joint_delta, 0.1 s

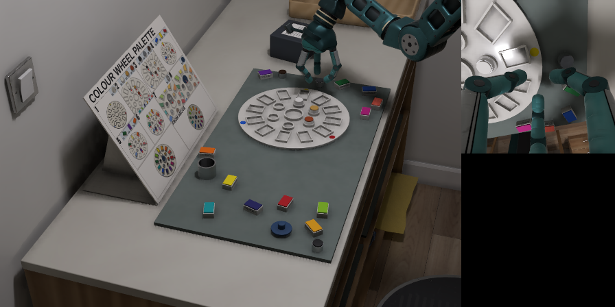R joints 32 26 79 37 -95 106, 502 -196 72, 0 -4 -100, -68 -73 3, 35, tips 0 -26 152, 23 13 152, -23 13 152. Torso joints 776. Base. Camera 104 1583 1121, 28 -76 -58, -94 -33 -3

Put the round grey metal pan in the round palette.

R544564375520500417499t500501500i500500500m500500500 B500500500
